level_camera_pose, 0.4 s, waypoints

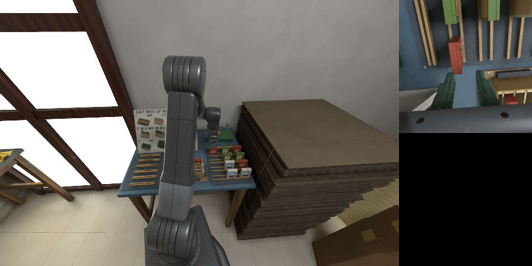R 74 592 601, -1 100 0, 8 0 -100, 29. Base. Camera 1530, 0 63 77, 100 0 0
R519648400499600500508500400029 B500500500

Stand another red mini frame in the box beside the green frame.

R523655405500600500508500400029
